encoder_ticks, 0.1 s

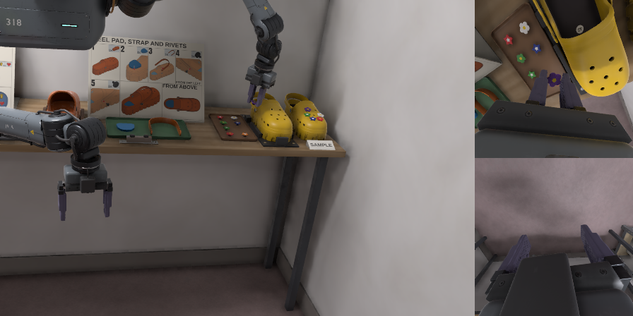R joints 10 -9 -42 89 0 -102 43, 386 70 -15, 0 0 -100, 0 -100 0, 94. L joints 33 129 -103 99 -34 21 18, -60 713 126, -17 -2 -99, 74 66 -14, 25. Torso joints 428. Base. Camera 1502 -79 657, -82 40 -40, 38 92 14
2161,1946,1574,3058,2045,886,2533,94,2423,3515,872,3175,1656,2290,2251,25,428,0,0,2048

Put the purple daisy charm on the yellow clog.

2161,1946,1575,3058,2045,885,2533,94,2327,3464,998,3077,1550,2362,2234,24,428,0,0,2048
